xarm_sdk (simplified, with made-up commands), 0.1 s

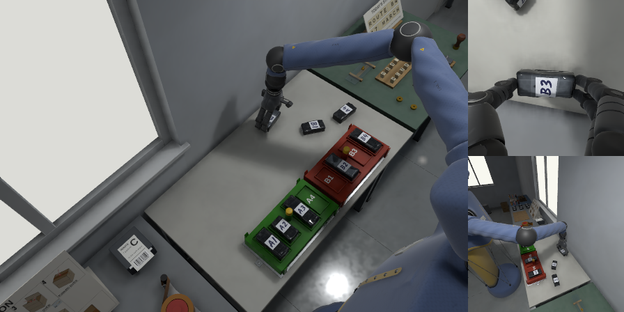R 903 -308 56, 8 2 -100, -28 96 0, 105, tips 0 -64 177, 15 64 178, -15 64 178. Base. Camera 152 425 1402, 44 -31 -84, -64 -76 -6
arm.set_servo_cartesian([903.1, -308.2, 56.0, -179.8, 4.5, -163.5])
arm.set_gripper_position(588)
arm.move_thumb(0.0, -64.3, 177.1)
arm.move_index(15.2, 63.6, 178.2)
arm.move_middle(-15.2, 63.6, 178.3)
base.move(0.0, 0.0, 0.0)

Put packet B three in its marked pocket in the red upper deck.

arm.set_servo_cartesian([850.0, -327.2, 80.5, -180.0, 4.0, -152.3])
arm.set_gripper_position(508)
arm.move_thumb(0.0, -54.6, 177.2)
arm.move_index(15.2, 56.2, 178.4)
arm.move_middle(-15.2, 56.6, 178.5)
